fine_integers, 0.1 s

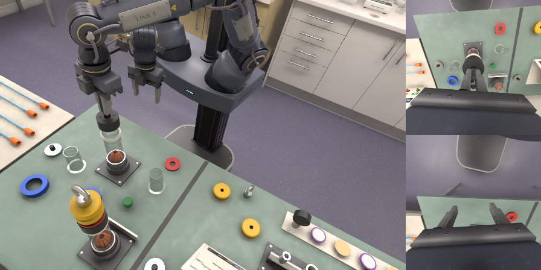R 341 -10 147, 0 0 -100, -29 96 0, 76. L 557 69 280, 0 0 -100, -1 100 0, 9. Camera 824 531 762, -58 -34 -74, -61 78 12
34093,-1010,14671,-4601,31042,11,7557,55732,6892,27968,210,-31398,-45,944

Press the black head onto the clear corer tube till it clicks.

34083,-1016,14674,-4604,31043,-3,7557,55732,6928,27485,214,-31406,-13,0
